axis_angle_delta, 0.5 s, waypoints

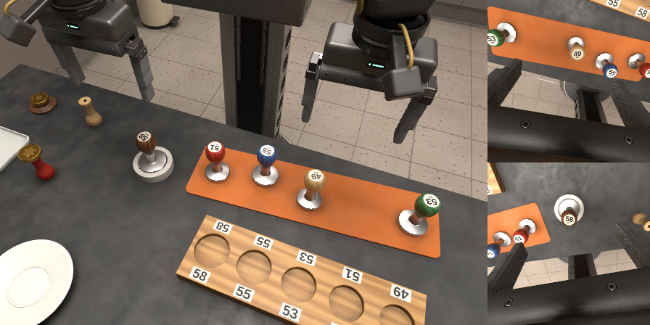R 526 -38 241, 0 0 -100, 0 -100 0, 110. L 502 314 251, 0 0 -100, 0 -100 0, 110. Camera 845 276 576, -57 -19 -80, -31 95 0

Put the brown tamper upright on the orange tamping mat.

right position: 0.0 -1.0 0.0; rotation: -0.04 0.02 -1.00 1.5
left position: -0.1 -4.1 -1.2; rotation: -0.05 -0.36 -0.93 3.4; gripper: 9.9
